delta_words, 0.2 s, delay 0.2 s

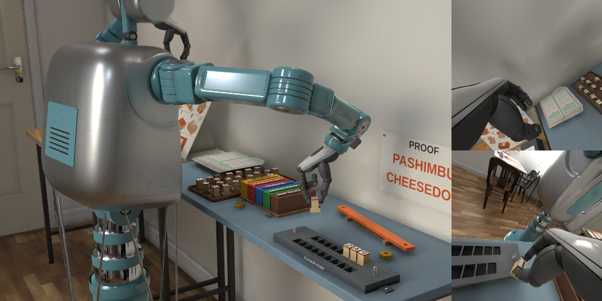R 214 481 1401, 3 99 -16, -99 5 16, 5, tips 15 31 124, 16 59 125, 7 45 62. L -173 160 2001, 0 100 0, -77 0 -64, 39, tips 15 -19 124, 24 -74 125, 6 -74 125. Base. Camera 589, -1 24 97, 100 3 0

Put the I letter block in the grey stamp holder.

R right 31 down 3 near 104 tipnear 1 ccw 36 tipright 1 close 5t502517494i502483493m500500500 L right 0 close 1t500500500i500501500m500500500
